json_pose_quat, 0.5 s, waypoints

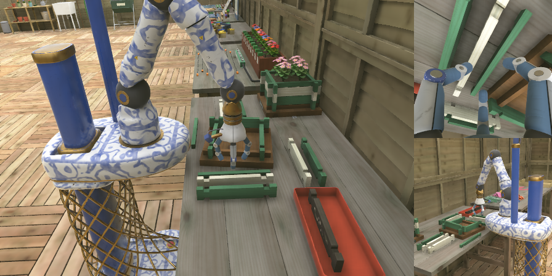R 382 -87 98, 0 1 -100, 4 100 1, 63, tips 0 -28 147, 39 22 147, -39 23 146. Base. Camera 321 -915 661, -2 87 -49, 100 0 -5
{"arm": {"position": [0.382, -0.087, 0.098], "rotation": [0.000, -0.018, -1.000, -0.003], "gripper": 0.063, "thumb": [0.000, -0.028, 0.147], "index": [0.039, 0.022, 0.147], "middle": [-0.039, 0.023, 0.146]}, "base": [0.000, 0.000, 0.000]}

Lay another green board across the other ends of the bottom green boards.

{"arm": {"position": [0.374, -0.163, 0.070], "rotation": [0.001, -0.005, -1.000, -0.001], "thumb": [0.000, -0.029, 0.147], "index": [0.038, 0.023, 0.147], "middle": [-0.039, 0.023, 0.147]}}
